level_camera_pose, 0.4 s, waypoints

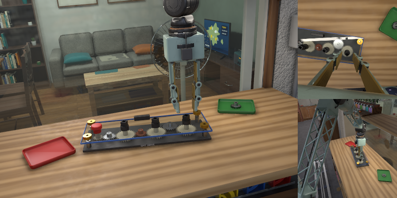R 102 376 893, 2 100 -1, 100 -2 8, 48. Base. Camera 495, -3 36 93, 100 7 0
R525594473502600499600498508048 B500500500

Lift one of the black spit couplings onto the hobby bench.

R526597473500600500600500507049
